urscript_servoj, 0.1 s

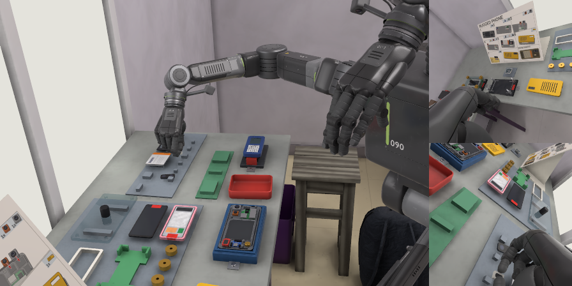R joints 121 95 -114 84 119 -69 -60, 396 -544 39, 0 0 -100, 73 69 0, 0, tips 18 35 106, 19 56 108, 6 45 63, -10 42 56, -22 41 51. L joints 137 35 -79 110 97 -101 76, 396 95 343, 0 0 -100, -100 0 0, 96, tips 15 12 123, 21 -106 124, 4 -106 125, -13 -107 122, -28 -104 102. Torso joints 216. Base. Camera 915 527 660, -46 -77 -45, -84 54 -7
servoj([2.1117, 1.6611, -1.9956, 1.4739, 2.0774, -1.2015, -1.0426]) # right
rq_move(254) # right
set_thumb([0.018, 0.035, 0.106]) # right
set_index([0.019, 0.056, 0.108]) # right
set_middle([0.006, 0.045, 0.063]) # right
set_ring([-0.010, 0.042, 0.056]) # right
set_little([-0.022, 0.041, 0.051]) # right
servoj([2.3847, 0.6091, -1.3730, 1.9162, 1.6898, -1.7697, 1.3236]) # left
rq_move(0) # left
set_thumb([0.015, 0.012, 0.123]) # left
set_index([0.021, -0.106, 0.124]) # left
set_middle([0.004, -0.106, 0.125]) # left
set_ring([-0.013, -0.107, 0.122]) # left
set_little([-0.028, -0.104, 0.102]) # left
set_torso([0.216])
set_base([0.000, 0.000, 0.0000])

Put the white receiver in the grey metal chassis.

servoj([2.1164, 1.6637, -1.9857, 1.4837, 2.0695, -1.2102, -1.0280]) # right
rq_move(255) # right
set_thumb([0.018, 0.041, 0.103]) # right
set_index([0.020, 0.050, 0.105]) # right
set_ring([-0.010, 0.044, 0.055]) # right
set_little([-0.022, 0.042, 0.051]) # right
set_base([0.000, 0.000, -0.0002])
